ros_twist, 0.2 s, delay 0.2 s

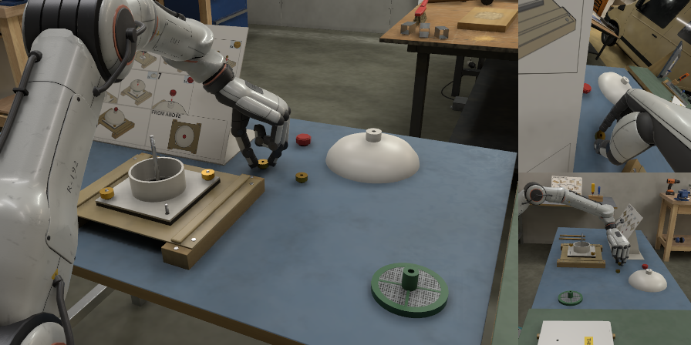R 795 121 23, 0 0 -100, 53 -85 0, 7, tips 21 45 177, 23 84 178, 9 62 96, -14 58 86, -30 57 77. Base. Camera -95 -347 526, 78 42 -47, 46 -89 -4

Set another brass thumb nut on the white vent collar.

twist: {linear: {x: -0.032, y: 0.036, z: 0.091}, angular: {x: 0.00, y: 0.00, z: 0.00}}
gripper: {position: 0.000}
thumb: {thumb_x: 0.000, thumb_y: 0.002, thumb_z: -0.005}
index: {index_x: 0.000, index_y: 0.000, index_z: 0.000}
middle: {middle_x: 0.000, middle_y: 0.003, middle_z: -0.006}
ring: {ring_x: -0.001, ring_y: 0.002, ring_z: -0.005}
little: {little_x: -0.001, little_y: 0.002, little_z: -0.005}
cmd_vel: {linear: {x: 0.000, y: 0.000}, angular: {z: 0.00}}
